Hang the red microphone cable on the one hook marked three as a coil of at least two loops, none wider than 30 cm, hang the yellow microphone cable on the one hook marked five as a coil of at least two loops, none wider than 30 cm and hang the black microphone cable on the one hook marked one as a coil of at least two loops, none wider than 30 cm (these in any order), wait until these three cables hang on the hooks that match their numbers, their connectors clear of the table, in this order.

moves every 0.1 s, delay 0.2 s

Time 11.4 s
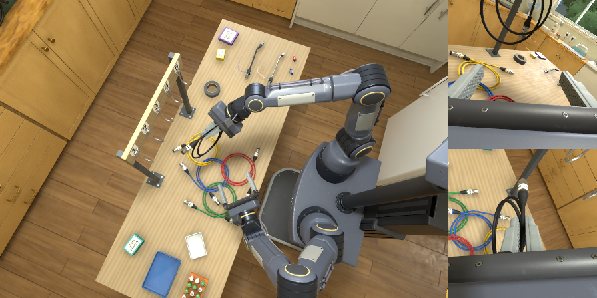C574 R478721323427563473436450558009e597669341 L507757295467507594585459533110e542680215

R473474462508501518500
R473476464508501518500
R475477466508501517500
R480480472506501514500
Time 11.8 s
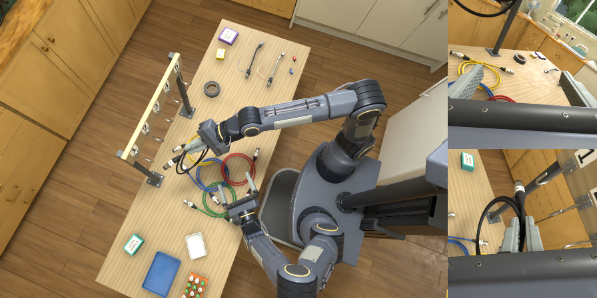C574 R467712309415549480448431551009e593670331 L507757295467507594585459533110e542680215

R485484478505501511500
R493491489503501507500
R499496497
hold
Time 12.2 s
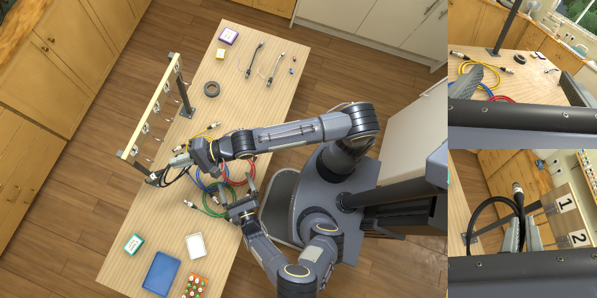C574 R457704296406532485465417544008e589673316 L507757295467507594585459533110e542680215

hold
hold
hold
hold
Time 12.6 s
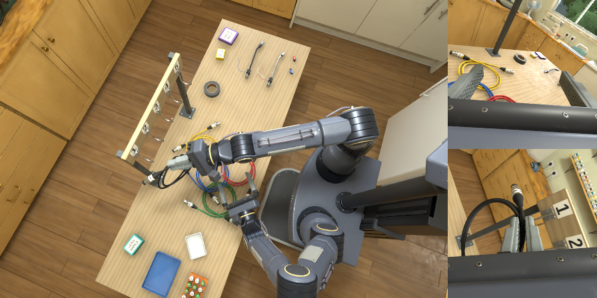C574 R457704296406531486466417544009e589673316 L507757295467507594585459533110e542680215

R502498501
hold
hold
hold
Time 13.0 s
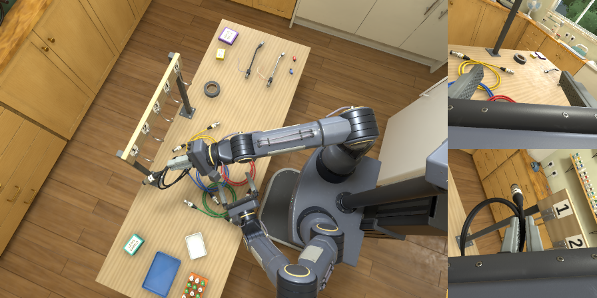C574 R457704296406531486466417544009e589673316 L507757295467507594585459533110e542680215

hold
hold
hold
hold
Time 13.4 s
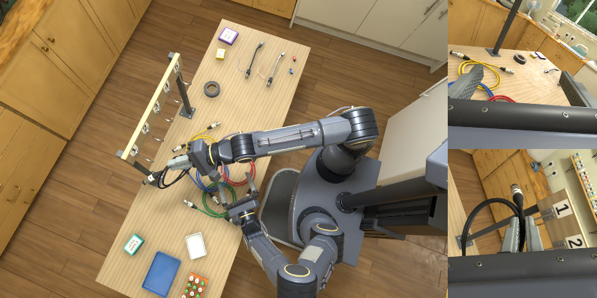C574 R457704296406531486466417544009e589673316 L507757295467507594585459533110e542680215

hold
hold
hold
hold
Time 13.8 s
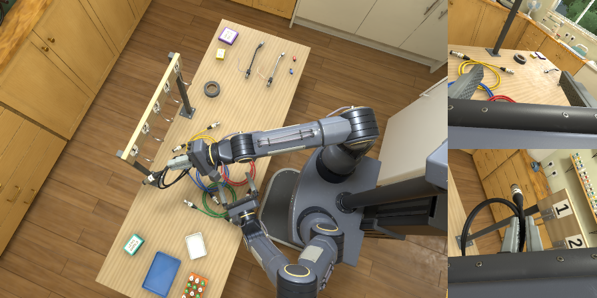C574 R457704296406531486466417544009e589673316 L507757295467507594585459533110e542680215

hold
hold
hold
hold
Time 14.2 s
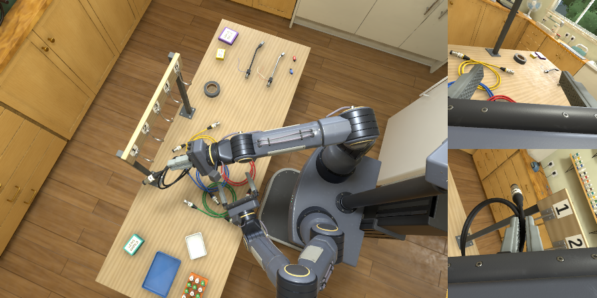C574 R457704296406531486466417544009e589673316 L507757295467507594585459533110e542680215

R492499505
R482499509
R477500512499501501500
R479499511
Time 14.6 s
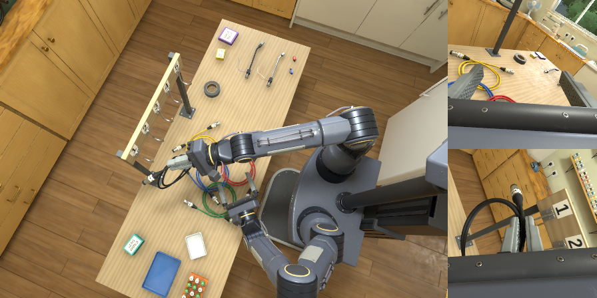C574 R456703296406531486466417544009e588674316 L507757295467507594585459533110e542680215

R480498510
R481499511
R485500511
R489500510
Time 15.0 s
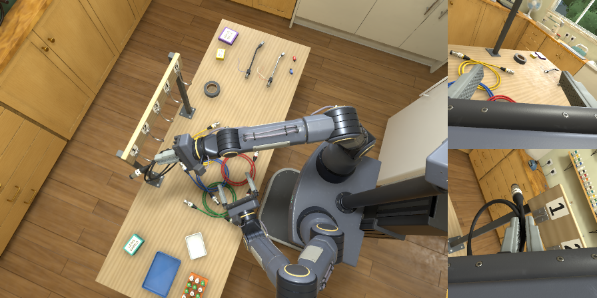C574 R444704301406531486466417544009e576680320 L507757295467507594585459533110e542680215

R492501509
R494503509
R497508507
R500512504
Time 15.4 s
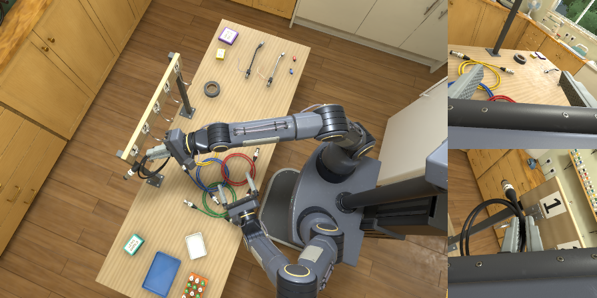C574 R440705305406531486466417544009e573682322 L507757295467507594585459533110e542680215

R502515501
R502516501
R502516501
R502514502
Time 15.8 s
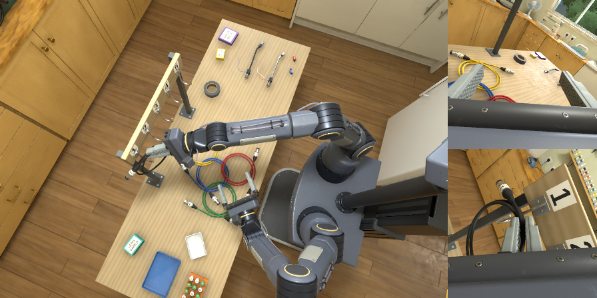C574 R438710307406531486467417545008e571683323 L507757295467507594585459533110e542680215

R502508501
hold
hold
hold
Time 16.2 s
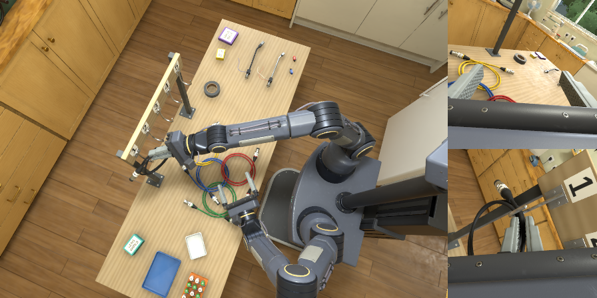C574 R439716307406530486467417544008e571683324 L507757295467507594585459533110e542680215

hold
hold
hold
hold
